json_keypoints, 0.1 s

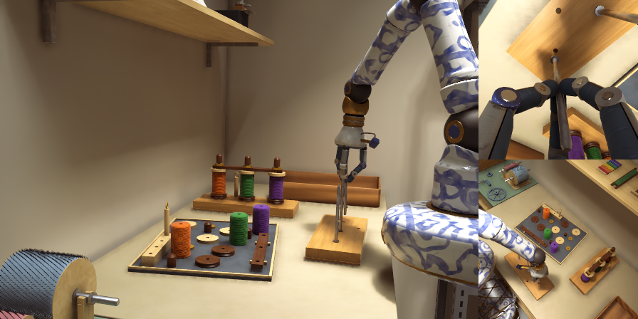R 330 -284 945, 7 0 -100, 96 27 7, 2, tips 0 -8 146, 9 5 146, -8 5 147. Base. Camera 258 1121 1189, 27 -95 -14, -96 -27 2
{"arm": {"points": [322.1, -284.3, 1064.5, 319.6, -287.2, 944.1, 341.1, -281.1, 945.6], "thumb": [0.0, -8.5, 146.3], "index": [9.1, 4.7, 146.3], "middle": [-7.6, 4.5, 146.5]}, "base": [0.0, 0.0, 0.000]}

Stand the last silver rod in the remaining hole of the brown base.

{"arm": {"points": [319.9, -283.7, 1061.2, 320.3, -286.1, 940.8, 339.5, -280.7, 942.4], "thumb": [1.0, 3.6, 140.0], "index": [-7.9, -4.5, 135.4], "middle": [8.1, -4.6, 135.5]}, "base": [0.2, 0.0, 0.000]}
